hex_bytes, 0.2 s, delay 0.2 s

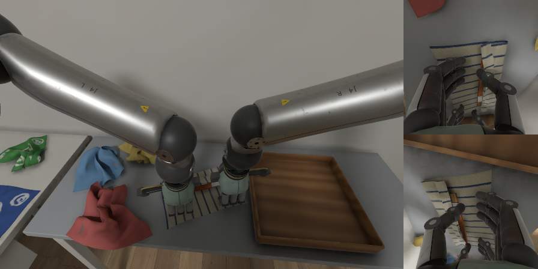R 75 514 337, -4 97 24, 18 24 -95, 20, tips 0 -20 145, 23 18 146, 0 18 146, -23 18 147. L -65 516 311, -6 97 26, -17 -26 95, 20, tips 0 20 145, 23 -18 147, 0 -18 147, -23 -18 147. Base. Camera 551, 0 65 76, 100 0 0

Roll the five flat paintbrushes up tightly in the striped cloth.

80380E7F57F57FE800D768008008008008008008008008008008008007FB7FA7FC80F7F77FFD74800800800800800800800800800800800800800800800
